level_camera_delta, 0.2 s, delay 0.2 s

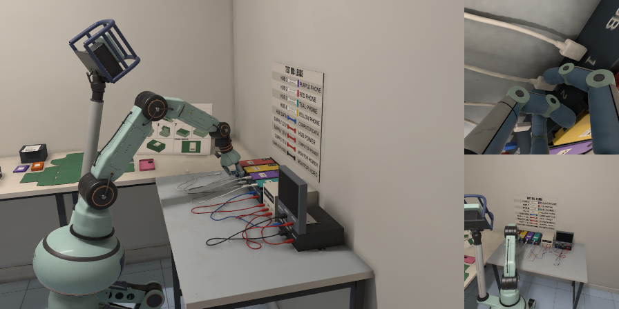R 10 687 1815, 30 95 10, 93 -32 17, 22, tips 0 29 101, 14 3 136, -14 3 135. Base. Camera 710, -1 30 95, 100 2 0

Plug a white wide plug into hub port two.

R501500500500500500485t500500501i488498497m512498498 B500500500
